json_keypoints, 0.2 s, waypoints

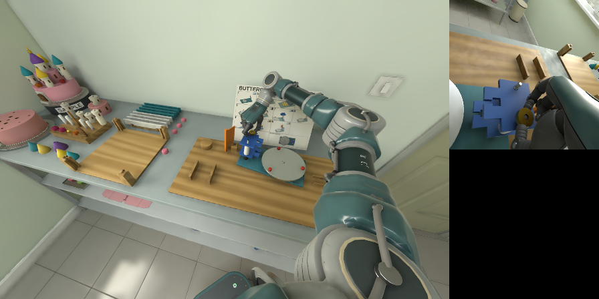R 518 -395 124, -3 2 -100, -12 99 2, 11, tips 17 28 106, 18 64 108, 6 45 63, -10 43 56, -22 42 51. Base. Head -29 46. Camera 125 -46 561, 61 -33 -72, -48 -88 0
{"arm": {"points": [522.0, -396.8, 243.7, 519.7, -410.1, 123.5, 516.1, -379.2, 124.2], "thumb": [17.4, 28.2, 106.1], "index": [18.4, 64.0, 107.7], "middle": [6.5, 44.6, 63.1], "ring": [-10.0, 43.2, 56.0], "little": [-22.1, 42.4, 50.8]}, "base": [0.0, 0.0, 0.000], "head": [-0.501, 0.801]}

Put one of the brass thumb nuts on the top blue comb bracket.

{"arm": {"points": [522.6, -395.0, 244.1, 519.8, -408.1, 124.0, 516.5, -380.3, 124.4], "thumb": [17.7, 29.0, 105.6], "index": [18.4, 61.9, 107.7], "middle": [6.5, 44.6, 63.0], "ring": [-10.2, 42.6, 55.8], "little": [-21.7, 42.4, 50.7]}, "base": [-0.2, -0.2, 0.000], "head": [-0.499, 0.801]}
